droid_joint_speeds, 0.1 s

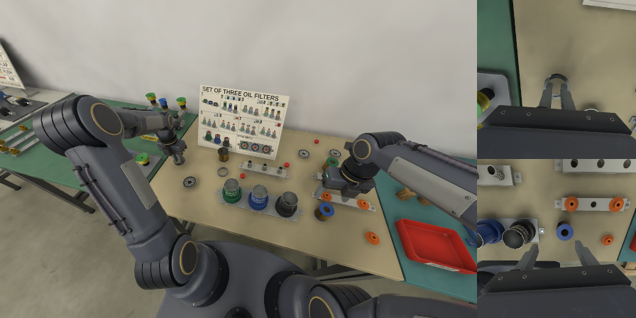R joints -14 3 -1 113 -21 70 15, 352 -209 152, 0 0 -100, 10 -100 0, 74. L joints 17 24 -10 93 -17 55 -17, 442 420 37, 0 0 -100, 0 -100 0, 15. Torso joints 462. Base. Camera 47 21 621, 62 16 -77, 25 -97 0

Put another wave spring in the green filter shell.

[0.00, 0.00, 0.00, 0.00, 0.00, 0.00, 0.00, 0.33, -0.44, -0.38, 0.04, 0.47, -0.15, 0.07, 0.53, 0.82, 0.000, 0.000, 0.000, 0.00]
